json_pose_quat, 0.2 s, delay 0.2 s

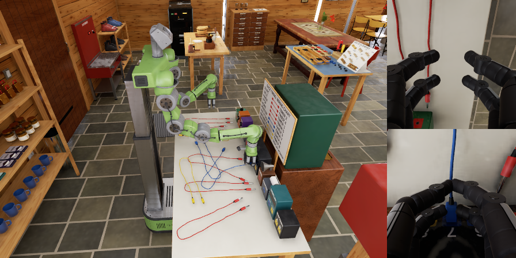R 572 -256 848, -3 -1 -100, 0 100 -1, 0, tips 18 -3 146, 18 5 148, -18 12 145, -18 -13 146. L 399 412 903, 0 0 -100, 0 100 0, 30, tips 18 23 147, 18 -23 147, -18 -23 147, -18 23 147. Base. Camera 185 -1363 1918, 3 82 -57, 100 -5 -3
{"right": {"position": [0.572, -0.256, 0.848], "rotation": [0.014, 0.000, -1.000, 0.004], "gripper": 0.000, "thumb": [0.018, -0.003, 0.146], "index": [0.018, 0.005, 0.148], "middle": [-0.018, 0.012, 0.145], "ring": [-0.018, -0.013, 0.146]}, "left": {"position": [0.399, 0.412, 0.903], "rotation": [0.002, 0.001, -1.000, 0.000], "gripper": 0.030, "thumb": [0.018, 0.023, 0.147], "index": [0.018, -0.023, 0.147], "middle": [-0.018, -0.023, 0.147], "ring": [-0.018, 0.023, 0.147]}, "base": [0.000, 0.000, 0.000]}

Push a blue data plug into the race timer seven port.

{"right": {"position": [0.572, -0.256, 0.849], "rotation": [0.014, 0.001, -1.000, 0.003], "gripper": 0.020, "thumb": [0.018, -0.022, 0.147], "index": [0.018, 0.021, 0.147], "middle": [-0.018, 0.022, 0.146], "ring": [-0.018, -0.022, 0.147]}}
